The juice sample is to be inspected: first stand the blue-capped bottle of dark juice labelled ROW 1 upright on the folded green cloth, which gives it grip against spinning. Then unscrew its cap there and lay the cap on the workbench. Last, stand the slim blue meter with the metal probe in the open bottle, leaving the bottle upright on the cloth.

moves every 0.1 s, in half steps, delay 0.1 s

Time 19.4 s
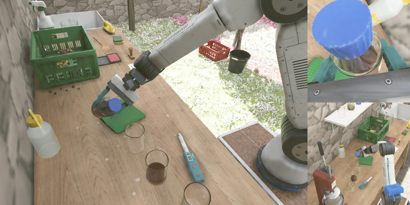C540 R454623385429559462431431521069

R501498533444570480500
R502498535442570480500
R503498537441568483500
R503500537442566487500
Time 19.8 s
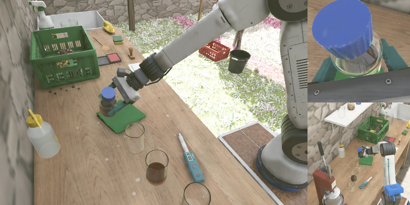C540 R454624393421558477451464579069

R503502533449558488500
R503508527461546491500
R502518518477526495500
R501528510
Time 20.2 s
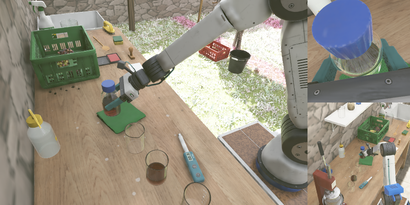C540 R455625400419558489486499599069

R502518506
hold
hold
R500498500
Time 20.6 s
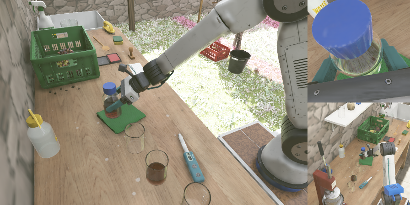C540 R455629401419558489487500599069

R503500501
R510504511
R521510524
R525514529
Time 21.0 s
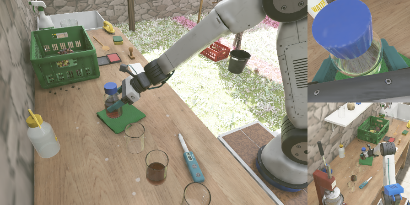C540 R457630402419558490487500599069

R524516525
R516518515
R507518508500500500519
hold
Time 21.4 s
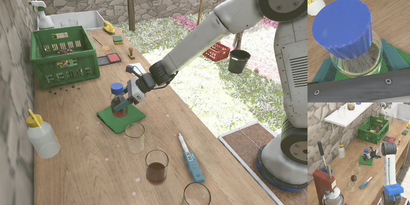C540 R461634407419558489487500599069

hold
R500502500
hold
hold
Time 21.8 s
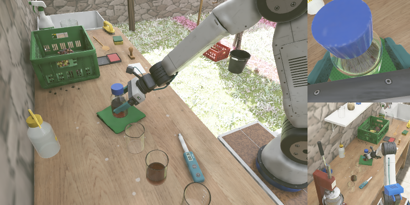C540 R461635407419558489487500599088

hold
R518486502500500500516
R536468504497498499500
R541444502488494496500
